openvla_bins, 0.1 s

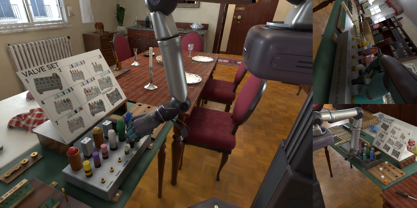R -94 142 686, -56 61 56, -68 6 -74, 13, tips 15 26 124, 15 65 126, 7 44 75, -10 40 66, -21 39 60. Base. Camera 558, 2 -87 -49

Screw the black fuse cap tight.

128 128 128 127 138 134 0 128 135 126 129 122 126 128 128 127 128 128 127 128 128 127 128 128 128
